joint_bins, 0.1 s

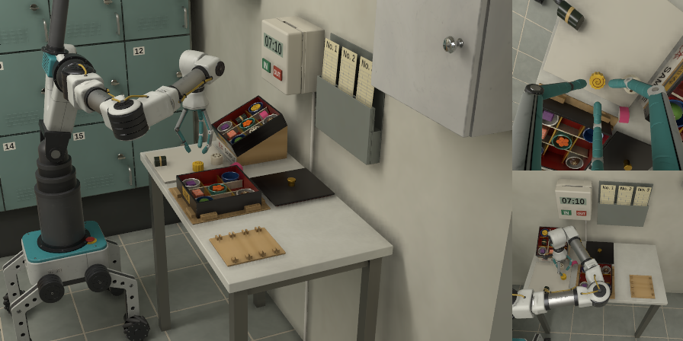R joints 101 85 -76 118 -85 101 -144, 424 -368 87, 0 0 -100, 100 -5 0, 44, tips 0 -29 200, 25 15 200, -24 14 200. Torso joints 186. Base. Camera -275 -2468 1047, 36 83 -43, 92 -40 0

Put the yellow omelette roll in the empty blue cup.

125 128 126 129 125 125 127 65 128 128 128 128 128 128 128 128 128 128 128 128 128
